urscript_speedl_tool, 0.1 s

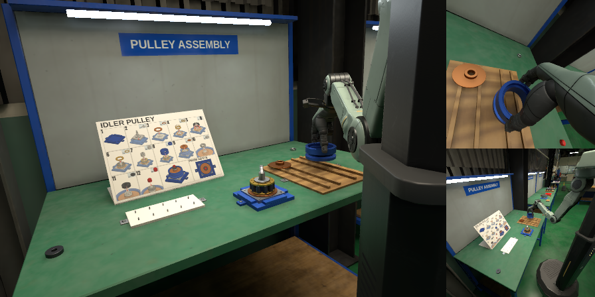R 362 253 1004, 0 100 1, 12 -1 99, 107, tips 19 -5 149, 31 121 150, 8 121 150, -13 51 67. Base. Camera 352, -2 23 97, 100 7 0

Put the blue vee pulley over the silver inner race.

speedl(in_tool([0.135, -0.145, -0.092, 0.00, 0.00, 0.00]), a=5)
rq_move(51)
set_thumb([0.000, 0.000, 0.000])
set_index([0.000, 0.000, 0.000])
set_middle([0.000, 0.000, 0.000])
set_ring([0.000, 0.000, 0.000])
set_base([0.000, 0.000, 0.00])
